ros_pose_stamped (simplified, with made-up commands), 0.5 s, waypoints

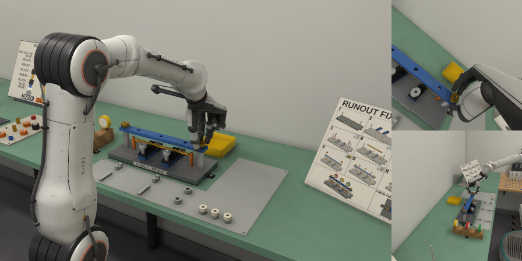R 658 40 104, 0 0 -100, 100 9 0, 39, tips 20 35 177, 34 95 178, 8 95 178, -14 57 94, -31 55 84. Base. Camera -307 -487 651, 79 45 -42, 49 -87 0
pose: {position: {x: 0.6578, y: 0.0401, z: 0.1036}, orientation: {x: -0.676, y: -0.737, z: 0.000, w: 0.000}}
gripper: {position: 0.0385}
thumb: {thumb_x: 0.0198, thumb_y: 0.0352, thumb_z: 0.1768}
index: {index_x: 0.0340, index_y: 0.0947, index_z: 0.1783}
middle: {middle_x: 0.0084, middle_y: 0.0954, middle_z: 0.1781}
ring: {ring_x: -0.0139, ring_y: 0.0569, ring_z: 0.0937}
little: {little_x: -0.0307, little_y: 0.0553, little_z: 0.0843}
base: {forward: 0.0000, left: 0.0000, turn_left: 0.000}

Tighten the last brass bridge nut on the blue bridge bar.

pose: {position: {x: 0.6581, y: 0.0396, z: 0.1040}, orientation: {x: -0.676, y: -0.737, z: -0.003, w: 0.003}}
gripper: {position: 0.0260}
thumb: {thumb_x: 0.0218, thumb_y: 0.0440, thumb_z: 0.1769}
index: {index_x: 0.0340, index_y: 0.0887, index_z: 0.1783}
middle: {middle_x: 0.0094, middle_y: 0.0904, middle_z: 0.1781}
ring: {ring_x: -0.0139, ring_y: 0.0567, ring_z: 0.0932}
little: {little_x: -0.0304, little_y: 0.0553, little_z: 0.0844}
base: {forward: 0.0002, left: 0.0001, turn_left: 0.000}
